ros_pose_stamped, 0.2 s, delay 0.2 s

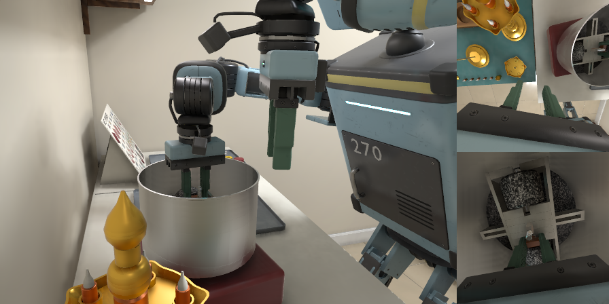R 524 -83 979, 0 1 -100, 100 4 0, 25. L 493 178 1147, 0 0 -100, -37 -93 0, 40. Base. Camera 699 511 1261, -37 -89 -28, -93 38 2
right_pose: {position: {x: 0.5241, y: -0.0827, z: 0.9794}, orientation: {x: -0.693, y: -0.721, z: -0.002, w: 0.003}}
right_gripper: {position: 0.0247}
left_pose: {position: {x: 0.4934, y: 0.1779, z: 1.1469}, orientation: {x: 0.982, y: -0.190, z: 0.002, w: 0.001}}
left_gripper: {position: 0.0404}
base: {forward: 0.0000, left: 0.0000, turn_left: 0.000}

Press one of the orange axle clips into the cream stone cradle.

right_pose: {position: {x: 0.5239, y: -0.0841, z: 0.9657}, orientation: {x: -0.693, y: -0.721, z: -0.008, w: 0.012}}
right_gripper: {position: 0.0000}
left_pose: {position: {x: 0.4932, y: 0.1778, z: 1.1469}, orientation: {x: 0.982, y: -0.191, z: 0.002, w: 0.001}}
base: {forward: 0.0000, left: -0.0001, turn_left: 0.000}
